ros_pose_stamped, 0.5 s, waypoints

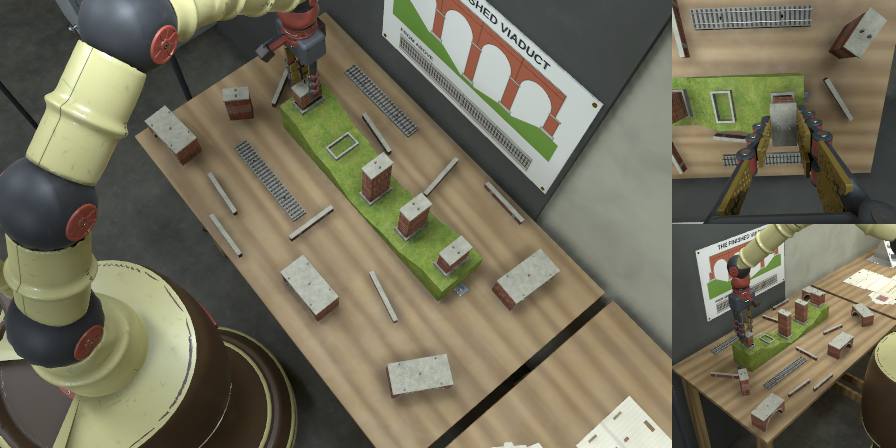R 643 234 162, 0 0 -100, 1 100 0, 30. Base. Camera 223 -429 1298, 22 31 -93, 78 -63 -3
pose: {position: {x: 0.6430, y: 0.2342, z: 0.1618}, orientation: {x: -0.004, y: -1.000, z: 0.002, w: 0.001}}
gripper: {position: 0.0305}
base: {forward: 0.0000, left: 0.0000, turn_left: 0.000}

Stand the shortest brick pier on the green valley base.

pose: {position: {x: 0.6430, y: 0.2337, z: 0.1473}, orientation: {x: -0.003, y: -1.000, z: 0.000, w: -0.001}}
gripper: {position: 0.0218}
base: {forward: 0.0002, left: 0.0003, turn_left: 0.001}
